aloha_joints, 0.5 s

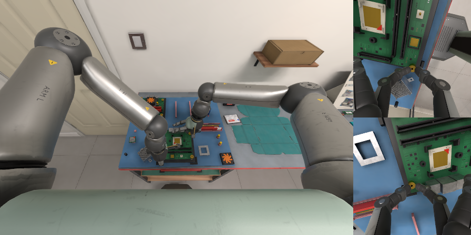R joints 80 30 -98 105 -73 -11 80, 470 -83 65, 2 11 -99, 12 99 11, 9, tips 0 -12 145, 23 102 129, 0 15 149, -23 103 129. L joints 104 8 -130 131 -55 -17 -148, 324 80 65, 8 2 -100, -99 -14 -8, 7, tips 0 15 146, 23 -102 129, 0 -10 146, -23 -101 130. Torso joints 773. Base. Head 0 54. Camera 128 -1 690, 58 0 -81, 0 -100 0
[1.814, 0.143, -2.276, 2.295, -0.951, -0.289, -2.576, 0.05, 0.000, 0.015, 0.146, 0.023, -0.102, 0.129, 0.000, -0.010, 0.146, -0.023, -0.101, 0.130, 1.400, 0.521, -1.712, 1.831, -1.274, -0.191, 1.397, 0.07, 0.000, -0.012, 0.145, 0.023, 0.102, 0.129, 0.000, 0.015, 0.149, -0.023, 0.103, 0.129, 0.773, 0.000, 0.000, 0.000, -0.001, 0.944]

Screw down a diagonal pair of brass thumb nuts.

[1.820, 0.146, -2.274, 2.303, -0.954, -0.290, -2.575, 0.04, 0.000, 0.013, 0.145, 0.023, -0.102, 0.129, 0.000, -0.010, 0.146, -0.023, -0.103, 0.129, 1.399, 0.521, -1.710, 1.837, -1.277, -0.197, 1.414, 0.05, 0.000, -0.013, 0.145, 0.023, 0.102, 0.129, 0.000, 0.011, 0.147, -0.023, 0.103, 0.130, 0.774, 0.000, 0.000, 0.000, -0.001, 0.944]
